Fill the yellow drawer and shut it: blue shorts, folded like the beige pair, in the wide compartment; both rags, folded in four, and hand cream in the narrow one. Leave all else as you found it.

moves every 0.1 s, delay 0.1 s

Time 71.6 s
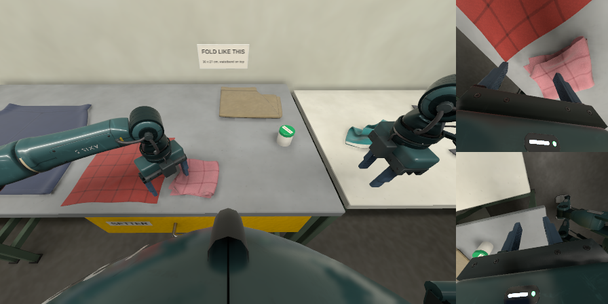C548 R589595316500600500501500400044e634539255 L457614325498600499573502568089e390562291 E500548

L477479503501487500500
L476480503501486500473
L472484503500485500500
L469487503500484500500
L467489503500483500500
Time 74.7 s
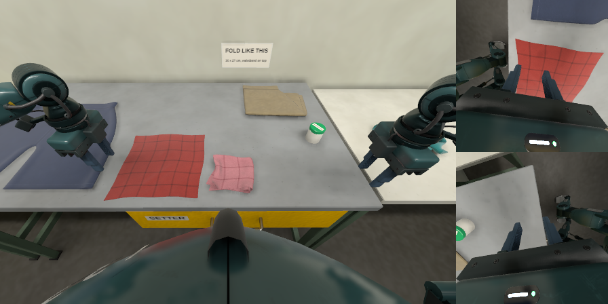C548 R589595316500600500501500400044e636539255 L418595330500600500508500600044e375549269 E500548

B494539501
B494540501
B495540500
B495538500
L500500500 B495537501
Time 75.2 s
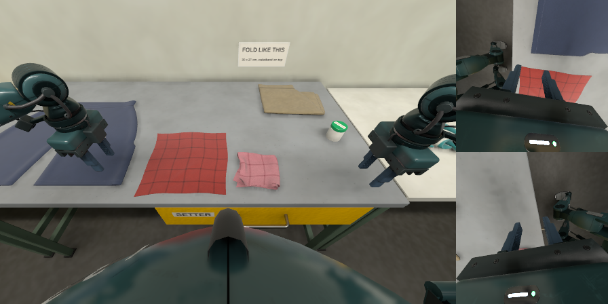C548 R589595316500600500501500400044e636539255 L418595330500600500508500600044e375549269 E500548

B495536501
B495535500
B495533500
B496530501
B496527501
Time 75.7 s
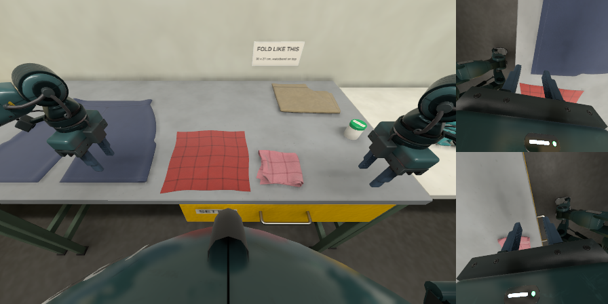C548 R589595316500600500501500400044e636539255 L418595330500600500508500600044e374549269 E500548

B496525500
B497522500
B498518500
B498514500
B498511500
